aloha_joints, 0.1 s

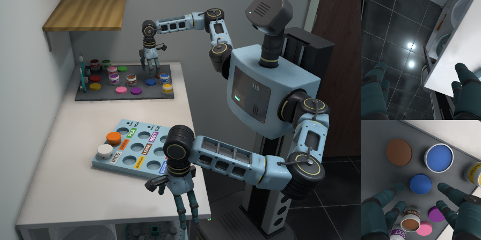R joints 66 124 -76 101 -78 81 68, 227 -618 897, 0 0 -100, 0 100 0, 56, tips 19 -36 131, 19 36 131, -19 36 131, -19 -36 131. L joints 88 44 -74 85 -93 104 -50, 532 237 949, 0 0 -100, 0 -100 0, 112, tips 19 66 131, 19 -66 131, -19 -66 131, -19 66 131. Torso joints 610. Base. Camera 835 772 1676, -40 -71 -58, -88 48 2
[1.535, 0.765, -1.296, 1.476, -1.622, 1.817, -0.870, 1.00, 0.019, 0.066, 0.131, 0.019, -0.066, 0.131, -0.019, -0.066, 0.131, -0.019, 0.066, 0.131, 1.148, 2.159, -1.322, 1.762, -1.360, 1.421, 1.184, 0.50, 0.019, -0.036, 0.131, 0.019, 0.036, 0.131, -0.019, 0.036, 0.131, -0.019, -0.036, 0.131, 0.610, 0.000, 0.000, 0.000]

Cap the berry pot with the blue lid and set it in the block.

[1.535, 0.765, -1.296, 1.476, -1.622, 1.818, -0.870, 1.00, 0.019, 0.066, 0.131, 0.019, -0.066, 0.131, -0.019, -0.066, 0.131, -0.019, 0.066, 0.131, 1.148, 2.160, -1.333, 1.768, -1.362, 1.409, 1.186, 0.51, 0.019, -0.036, 0.131, 0.019, 0.036, 0.131, -0.019, 0.036, 0.131, -0.019, -0.037, 0.132, 0.610, 0.000, 0.000, 0.000]
